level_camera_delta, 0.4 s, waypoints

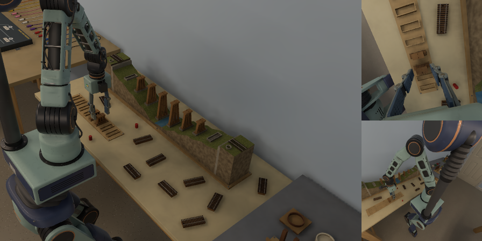R -287 1048 1402, 1 100 0, 76 0 65, 54. Base. Camera 1112, 4 61 79, 100 -6 0

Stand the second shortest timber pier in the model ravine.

R500510500501501500500 B500500500
